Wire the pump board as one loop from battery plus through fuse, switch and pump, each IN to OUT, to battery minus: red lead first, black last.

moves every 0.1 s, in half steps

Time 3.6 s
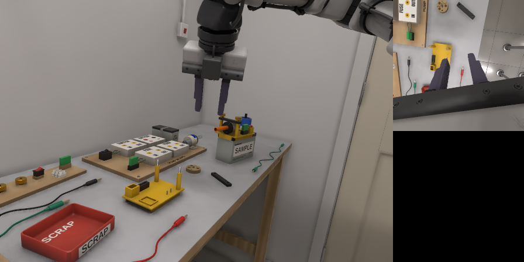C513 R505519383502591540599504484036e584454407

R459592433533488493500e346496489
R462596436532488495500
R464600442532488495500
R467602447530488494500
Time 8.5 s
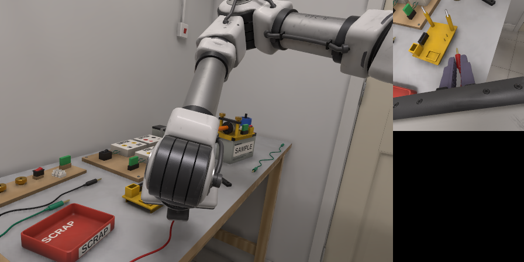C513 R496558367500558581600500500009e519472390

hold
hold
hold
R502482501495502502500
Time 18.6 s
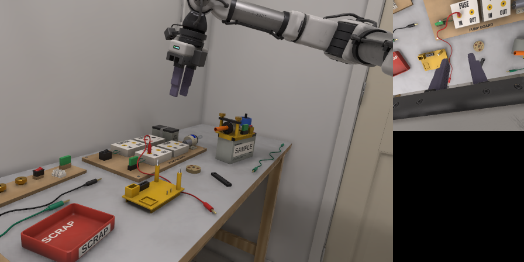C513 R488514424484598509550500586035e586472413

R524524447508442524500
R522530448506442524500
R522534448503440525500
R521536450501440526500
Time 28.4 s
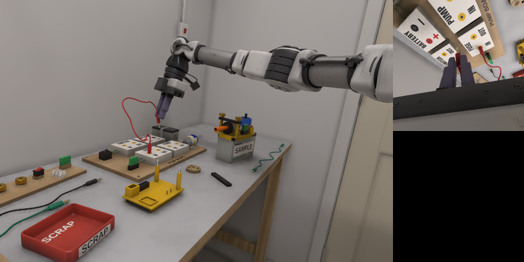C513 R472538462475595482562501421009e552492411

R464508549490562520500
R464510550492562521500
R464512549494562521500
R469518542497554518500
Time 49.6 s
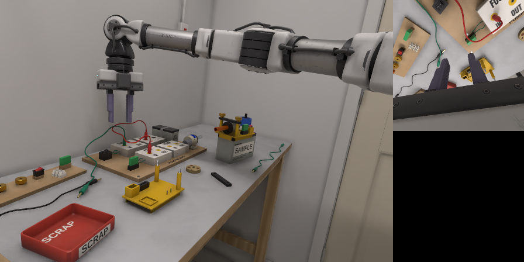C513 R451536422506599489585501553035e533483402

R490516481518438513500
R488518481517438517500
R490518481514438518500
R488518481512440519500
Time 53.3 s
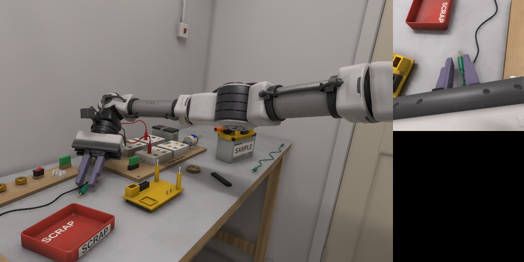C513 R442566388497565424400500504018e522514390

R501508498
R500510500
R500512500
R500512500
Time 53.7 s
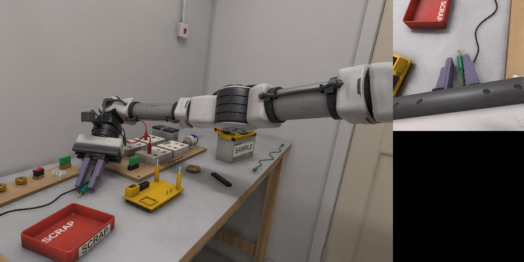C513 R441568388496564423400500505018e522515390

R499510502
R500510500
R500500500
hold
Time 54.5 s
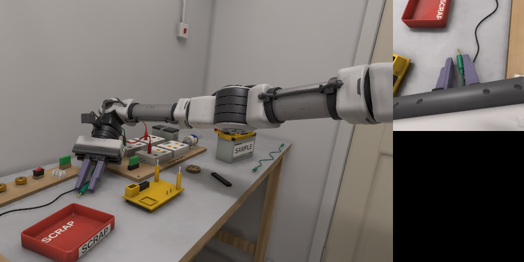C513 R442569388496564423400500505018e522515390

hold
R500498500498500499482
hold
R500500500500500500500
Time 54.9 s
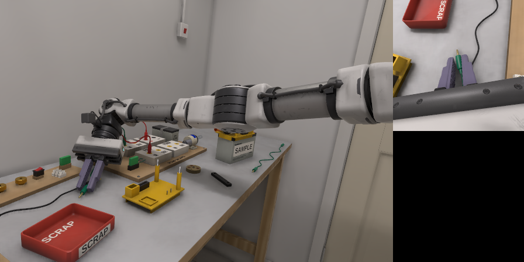C513 R442569388496563423400500505013e521515389

hold
R500498500
R500488500
R500474500
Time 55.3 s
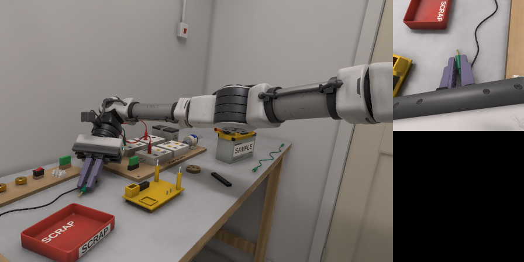C513 R442567388496564423400500505010e522515390

R500450500
R500438500
R500454500
hold
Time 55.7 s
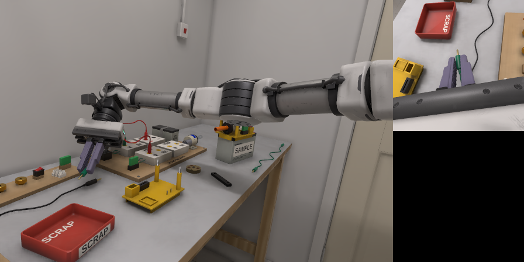C513 R442558388496564423400500505010e525512393

hold
hold
hold
hold
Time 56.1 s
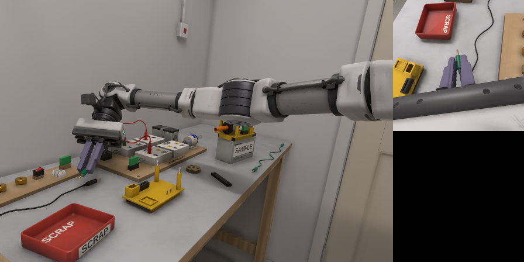C513 R442558388496564423400500505010e525512393

R501494513507496503500
R501484530514490508500
R503468555527482514500
R506458573536474518500
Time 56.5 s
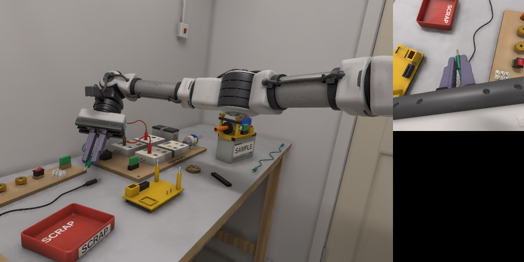C513 R442553396498573432400493495010e524507394

R513450589543470521500
R519448591545468523500
R527448594546468524500
R531450593546468524500
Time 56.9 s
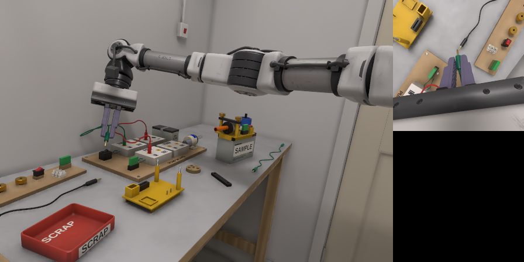C513 R446543415497591459407482468010e528496399

R535452593545468523500
R541456590545468523500
R547460591545468523500
R552466588544468525500
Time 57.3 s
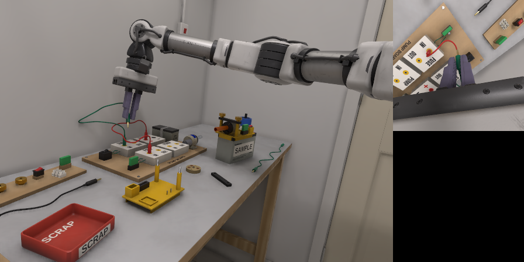C513 R455534434486598488421482442010e545488408

R559482582544468525500
R566498574545468523500
R568524558545468523500
R562544539543470523500
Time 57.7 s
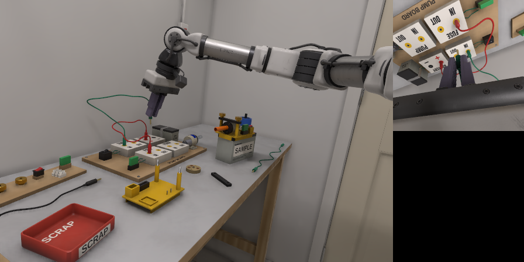C513 R467534448471595512437491423010e570490415

R547560518535474520500
R532564506526480516500
R515562499514488509500
R507554498507496505500
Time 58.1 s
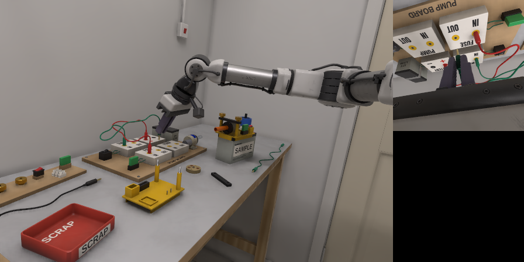C513 R474546450458587525450500414010e587499414

R501540498
R500526500
R500512500
hold
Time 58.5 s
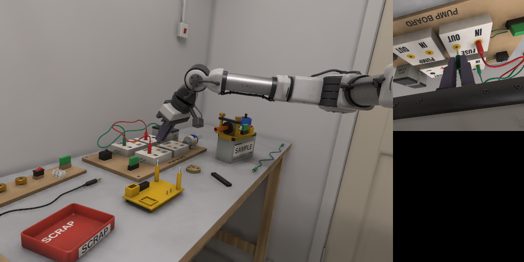C513 R475553450457587526450501414010e588502414

hold
hold
hold
hold
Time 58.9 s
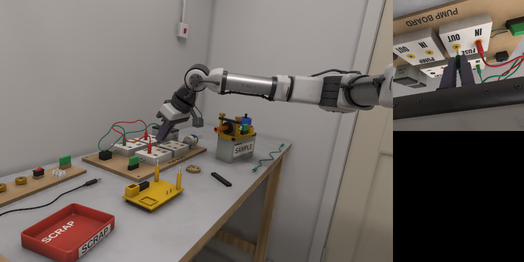C513 R475552450457587526450501414010e588502414

R499504502
R499508504
R499512504
R499514502
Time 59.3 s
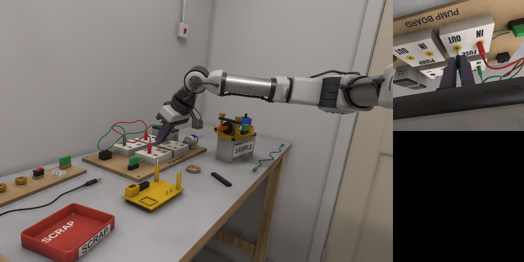C513 R474554450457587526450501414010e588503414

R500516500
R501514498
R500514500
hold
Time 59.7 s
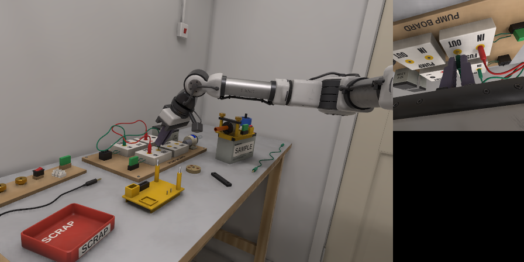C513 R474556450457587526450501414009e588504413

hold
hold
R500514500e501510498
R500524500e499518497
R500530500e497520497
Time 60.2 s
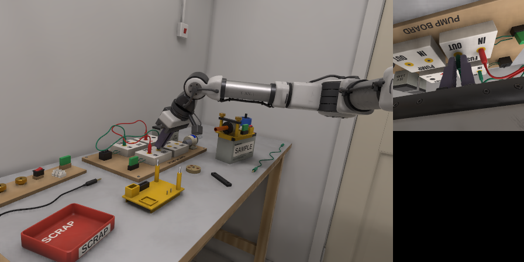C513 R474558450457586526450501414009e588505413

R500532500
R499528502
hold
hold
R499510502498500495500
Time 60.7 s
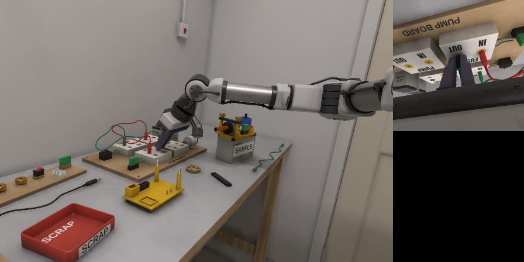C513 R475559450456586527450501414009e588507413

R499498502
R500496500
hold
hold
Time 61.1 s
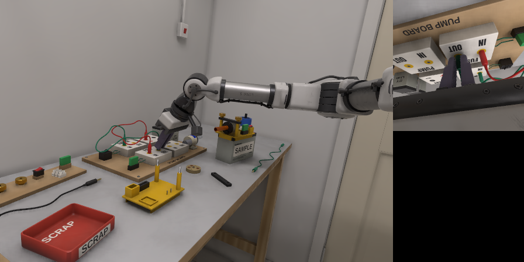C513 R474559450458587526450501414009e588506413

hold
R500496500500500500513
R500498500
hold
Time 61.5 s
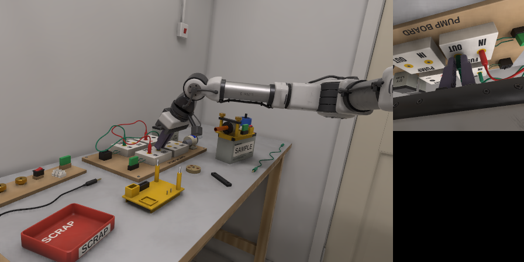C513 R474558450457587526450501414018e587506413

hold
R500502500
hold
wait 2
R505492498
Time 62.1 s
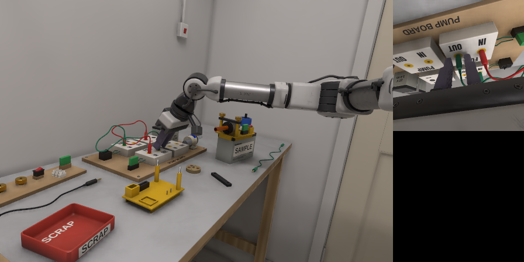C513 R474559450458587526450501414022e587506413

R508480495500500500513
R516462491
R519446488
R519424488499502497500
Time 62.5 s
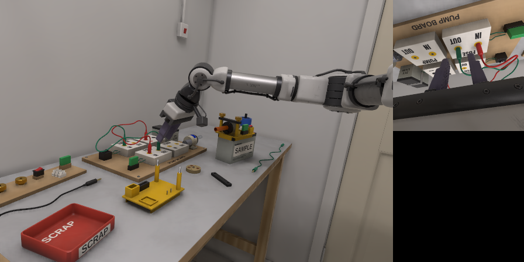C513 R478549448458587526449501414035e591502413

R518408487498508495500e509452504
R520402480491518490500
R527406474485532484500
R541412466481544478500
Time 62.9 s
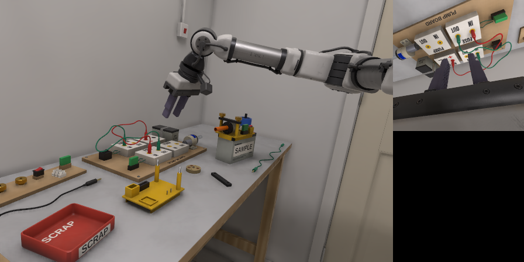C513 R482532445467591526439500421035e590489414

R551420462476550474500
R563430458473552475500
R571440459470554478500
R583456461467556481500
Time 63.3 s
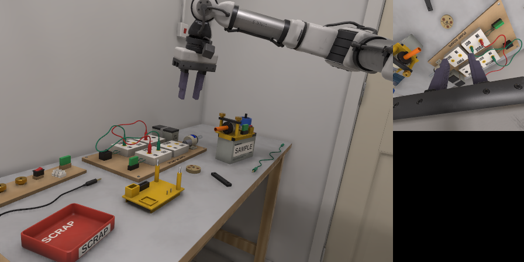C513 R496515435493599513412500452035e588476413

R590470466465556485500e541464488
R596490472464554488500e558454482
R598506477463554490500e571464478
R596522485462556494500e574498481
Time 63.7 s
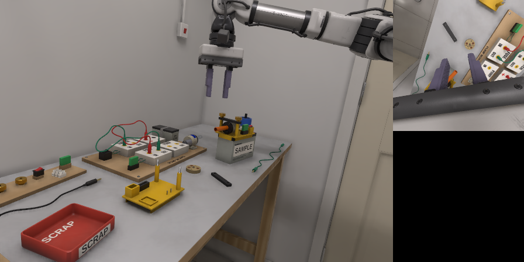C513 R516514429501599489401500489035e599468410

R590534494462554498500
R583544502461554502500
R576548508461554507500
R570554514464554510500
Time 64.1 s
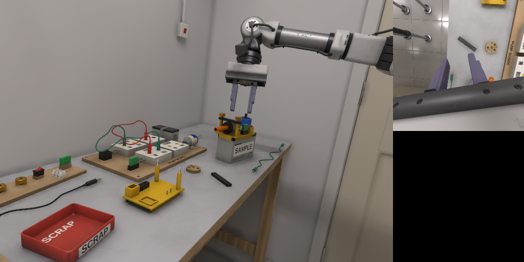C513 R533523430489592464404499528035e615477406

R566560519465554512500
R557564524468554516500
R551564530469552518500
R544566536473552522500
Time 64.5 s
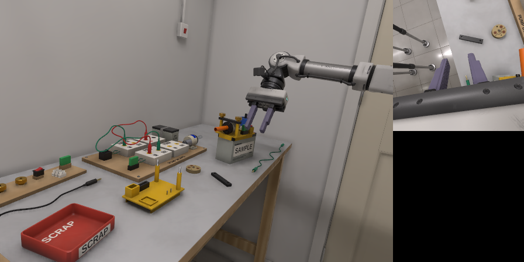C513 R545536436462579453422500563035e629492400

R539566543474554524500
R535568550477554528500
R529568554480552529500
R519566550483548528500
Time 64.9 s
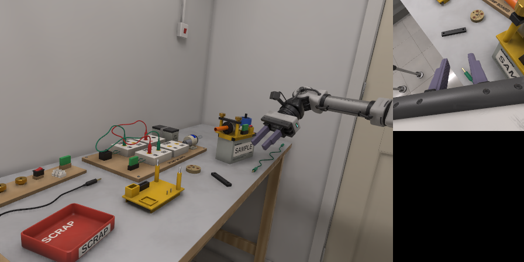C513 R552550446431561462451500587035e637510391

R512564541487540523500
R504558523494526517500
R498552506499514508500
R495538496
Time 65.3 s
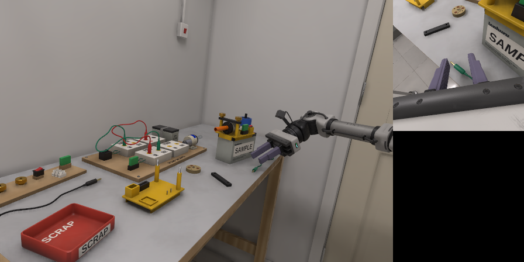C513 R552562450419552472467500594035e638523385

R494524493500502500500
R498512495
hold
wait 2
R500502500
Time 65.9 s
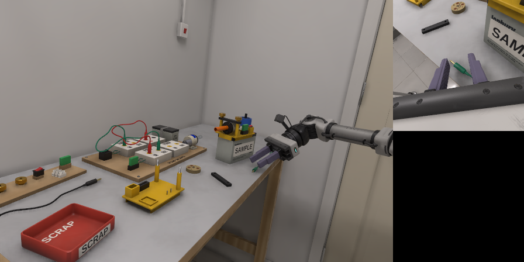C513 R552564449419552472467500595035e638525384

R499506502
R499508502
R499508502500498500500
R500508500
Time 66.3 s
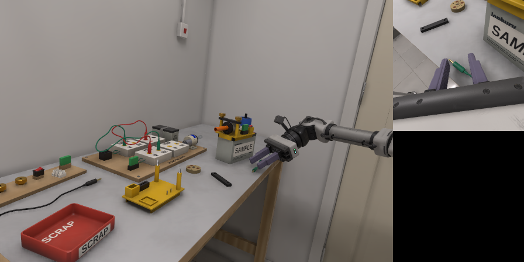C513 R552566449419552472467500594035e637525384

R499508502
R500510500
R500510500
R500510500
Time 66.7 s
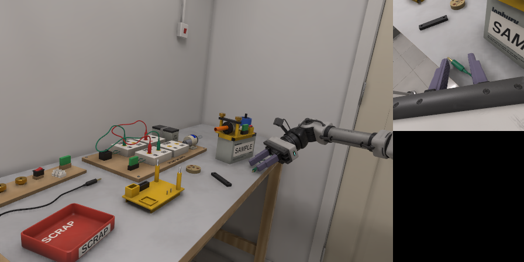C513 R552567450419552471466500594035e637526384

R500510500
R498512499
R500512500
R500500500
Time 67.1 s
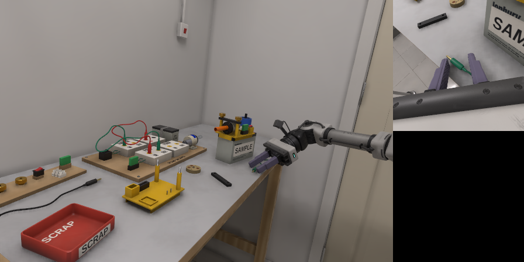C513 R552569450419551471466500594035e636527384

hold
hold
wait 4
R500500500500500500465
hold
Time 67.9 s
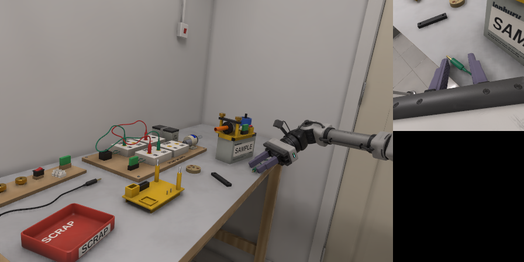C513 R552569450419552471466500594035e636526384

hold
hold
hold
hold
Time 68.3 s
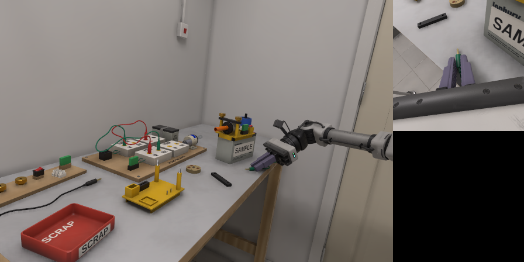C513 R552569450419552471466500594010e636526384

R500498500
R498486499
R500472500
R500452500
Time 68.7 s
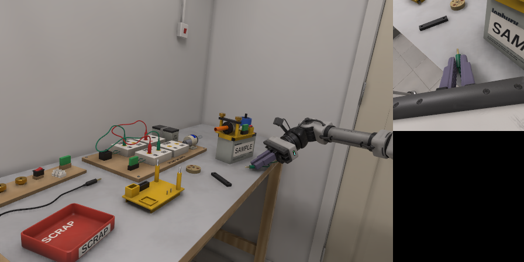C513 R552566450419552471466500594009e637525384

R500440500
R500456500
R500482500
hold
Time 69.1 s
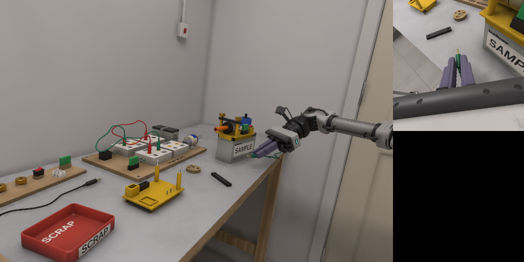C513 R552558449419552471466500594009e639522385

hold
hold
hold
hold
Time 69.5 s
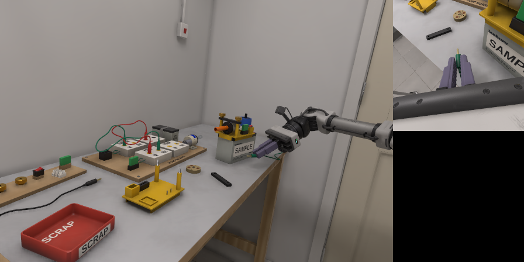C513 R552558450419552471466500594009e639522385

hold
Re493520495
Re486540492
Re480550490
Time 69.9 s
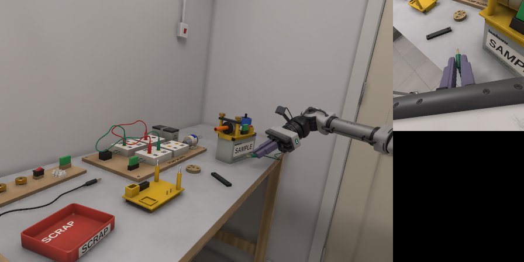C513 R552558449419552471466500594009e637526384

Re476548491
R495492496501502498500e485536488
R488482487500508496500e504516484
R475466471498518489500e526498476
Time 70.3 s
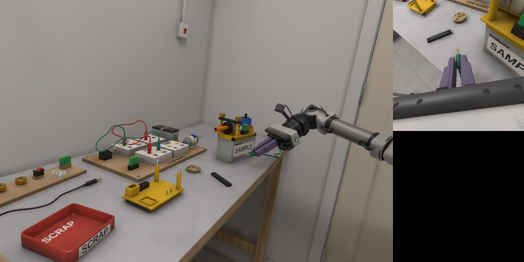C513 R550555448420554474470501595009e635533382

R462446453499528480500e541482471
R452430441498534476500
R446424434497538473500
R443424431497538473500
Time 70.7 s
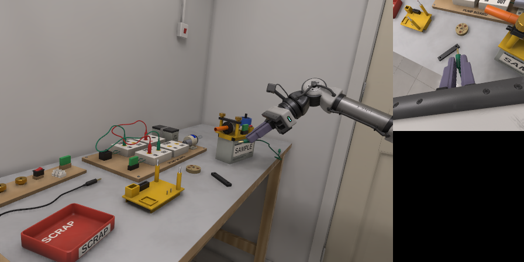C513 R541543437425566491492505600009e644526377

R443424429497538473500
R444424427495540473500
R443426425495540473500e486388553
R444430423497540473500e468382561
